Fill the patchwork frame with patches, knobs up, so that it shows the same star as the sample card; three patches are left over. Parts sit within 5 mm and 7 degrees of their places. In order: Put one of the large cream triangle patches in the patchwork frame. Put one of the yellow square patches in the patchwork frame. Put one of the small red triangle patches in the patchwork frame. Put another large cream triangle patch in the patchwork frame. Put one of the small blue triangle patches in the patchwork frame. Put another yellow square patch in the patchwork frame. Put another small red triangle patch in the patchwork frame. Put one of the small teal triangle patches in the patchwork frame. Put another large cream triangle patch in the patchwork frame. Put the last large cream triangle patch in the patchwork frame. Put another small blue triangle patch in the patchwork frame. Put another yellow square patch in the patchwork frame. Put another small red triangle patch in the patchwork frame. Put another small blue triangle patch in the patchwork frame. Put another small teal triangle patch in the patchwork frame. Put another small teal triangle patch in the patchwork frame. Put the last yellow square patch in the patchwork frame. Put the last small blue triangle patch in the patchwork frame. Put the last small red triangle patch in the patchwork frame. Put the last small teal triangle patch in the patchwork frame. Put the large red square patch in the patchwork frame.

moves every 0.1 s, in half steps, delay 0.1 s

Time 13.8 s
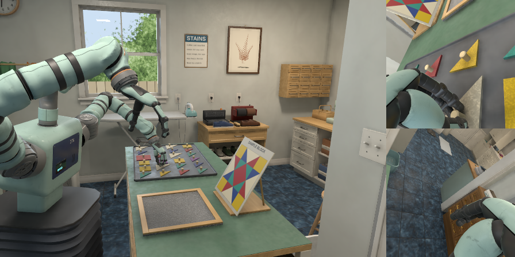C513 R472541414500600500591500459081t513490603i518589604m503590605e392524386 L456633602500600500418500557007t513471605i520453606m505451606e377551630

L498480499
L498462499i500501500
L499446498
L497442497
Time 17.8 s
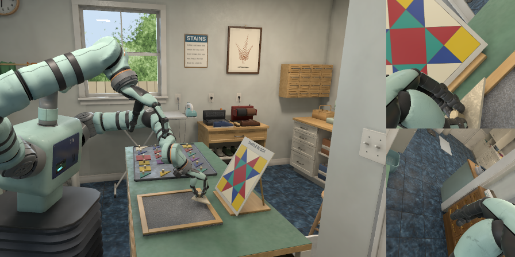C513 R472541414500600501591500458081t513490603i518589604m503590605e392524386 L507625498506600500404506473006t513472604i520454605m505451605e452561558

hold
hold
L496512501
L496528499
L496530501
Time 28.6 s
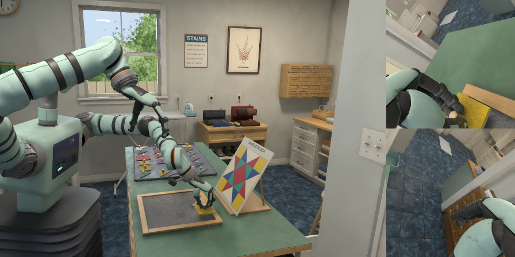C513 R472541414500600500591500459081t513490603i518589604m503590605e392524386 L511625476506600504401506513006t513471604i520455605m505450606e451567542

hold
hold
hold
L496496505
L496496507
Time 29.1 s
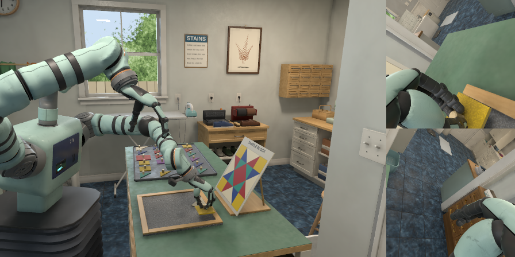C513 R472541414500600500591500458081t513490603i518589604m503590605e392524386 L511625476507600504401506513006t513471604i520455605m505450606e451567543

hold
hold
hold
L496514501502500501500
L496530499502500499500
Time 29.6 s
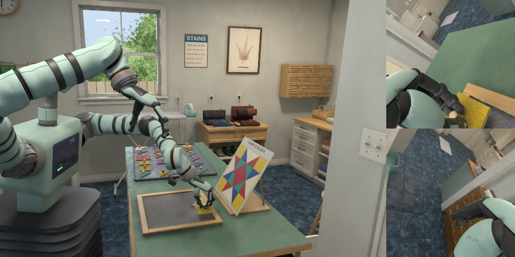C513 R472541414500600500591500459081t513490603i518589604m503590605e392524386 L511625476507600504401506513006t513471604i520455605m505450606e451567543

L498530499
L498522501
L499510502
L504502501
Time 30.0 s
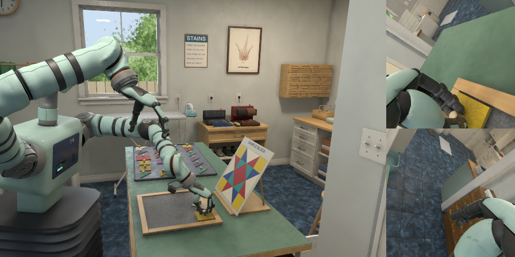C513 R473541414500600500591500458081t513490603i518589604m503590605e392524386 L511632476507600505401506513006t513471604i520455605m505450606e451571542

L504498499500498500500
L504498499
hold
hold
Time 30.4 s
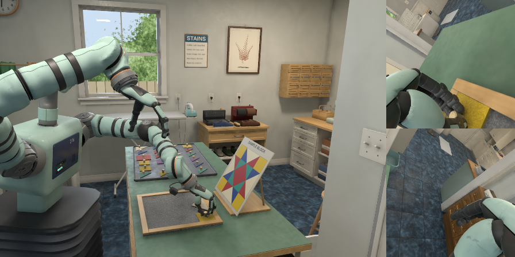C513 R472541414500600500591500459081t513490603i518589604m503590605e392524386 L512633476507600505401506512006t513471604i520455605m505450606e450572540

hold
L497498503t500501500i500499501m500499500
Lt500505500i501492501m500494500
L498498501t500510501i500486501m500489500
L498496501t500511500i500485500m500489500
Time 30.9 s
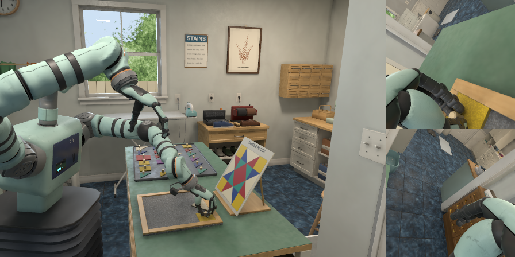C513 R472541414500600500591500459081t513490603i518589604m503590605e392524386 L513633476507600505401506512009t513472604i520454606m505449605e450572540

L498494501i500489500
L497494503t500506500
L497494503t500502500
L497490503
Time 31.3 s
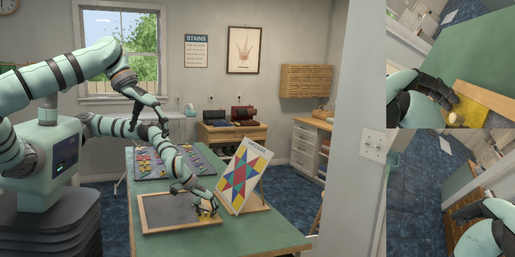C513 R472541414500600500591500459081t513490603i518589604m503590605e392524386 L513633475507600505401506512031t513482604i520440606m505439605e450572540

L498474501
L497458503500502500500
L493460517500504500500
L490466537500506500500
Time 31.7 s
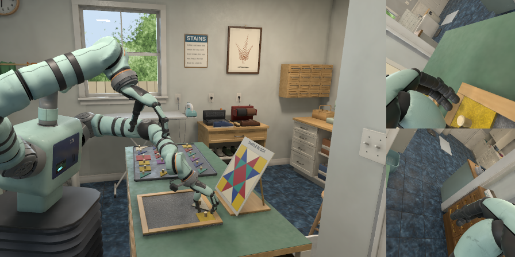C513 R472541414500600500591500459081t513490603i518589604m503590605e392524386 L512628475507600505401506512033t513484605i520438606m505438605e450569541

L483466566499514502500e508468581
L477466595499520502500e503464613
L472476613499522504500e493476629
L471490618499524504500e480488631
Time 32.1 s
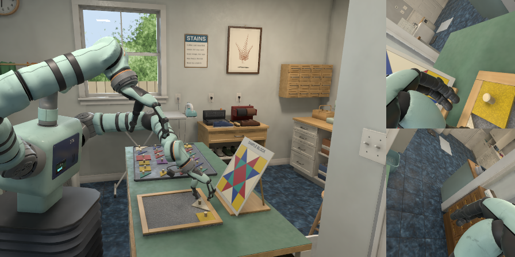C513 R473541413500600501591500459081t513490603i518589604m503590605e392524386 L509621489508600504403507522033t513483605i520438606m505438605e452562559

L471498618499526504500
L471498619498526506500
L470498620500526506500
L470498620501526504500
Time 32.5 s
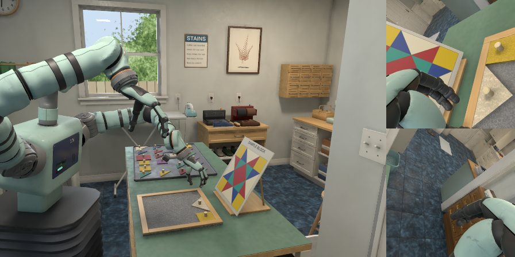C513 R472541414500600500591500459081t513490603i518589604m503590605e392524386 L503620514506600502409505540033t513483605i520438606m505438605e445560588

L470498620499526504500
L471498619499526504500
L471498619501524504500
L473498619501524504500
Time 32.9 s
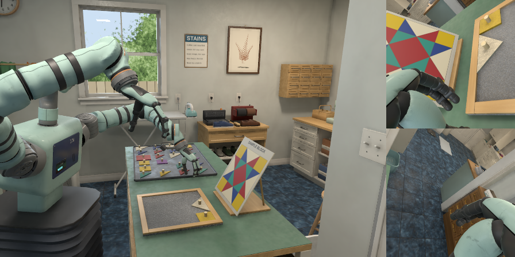C513 R472541414500600500591500459081t513490603i518589604m503590605e392524386 L497620541505600500418504558033t513483605i520438606m505438605e430560610

L471500619501526504500
L471498618501526504500
L472500615501524504500
L474502607499524504500
